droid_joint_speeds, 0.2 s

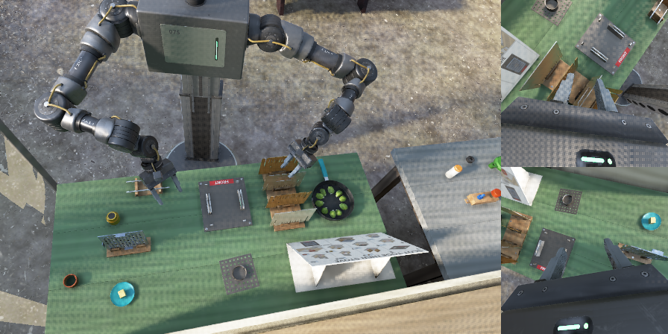R joints 74 26 -81 105 -63 -32 -66, 573 -55 318, 43 38 -82, 66 -75 0, 70. L joints 16 74 -26 120 -60 -6 -116, 418 386 272, 31 -41 -86, -82 -58 -2, 40. Torso joints 945. Base. Camera 1062 110 1460, -48 9 -87, -1 99 11

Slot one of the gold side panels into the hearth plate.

[0.00, 0.00, 0.00, 0.01, -0.01, -0.01, 0.01, 0.36, -0.18, -0.02, -0.18, 0.06, -0.03, 0.02, -0.65, 0.64, 0.000, 0.000, 0.000, 0.00]
